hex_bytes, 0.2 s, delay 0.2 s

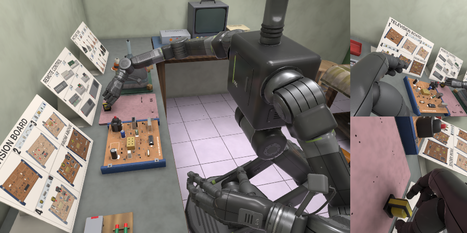R -361 647 990, -65 75 -10, 14 0 -99, 25, tips 15 19 124, 15 75 125, 6 43 74, -10 40 66, -21 39 59. L 90 404 325, -23 27 93, 97 7 22, 96, tips 15 12 123, 21 -106 124, 4 -106 125, -13 -107 122, -28 -104 102. Base. Camera 685, 0 60 80, 100 1 0

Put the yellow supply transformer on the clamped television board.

800800800800800800D7F80181E8018027CE801800800800800800800800800800800800800800800800000800800800800800800800800800800800800800800800800800800
